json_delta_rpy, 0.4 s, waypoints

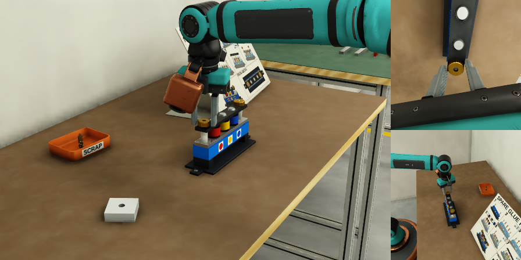R 546 -206 123, 0 0 -100, -100 -8 0, 35. Camera 205 878 573, 29 -87 -39, -95 -31 -1

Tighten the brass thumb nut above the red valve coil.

{"arm": {"position": {"x": 0.1, "y": -0.7, "z": -0.3}, "rotation": {"roll": 0.3, "pitch": 0.2, "yaw": 48.9}}}
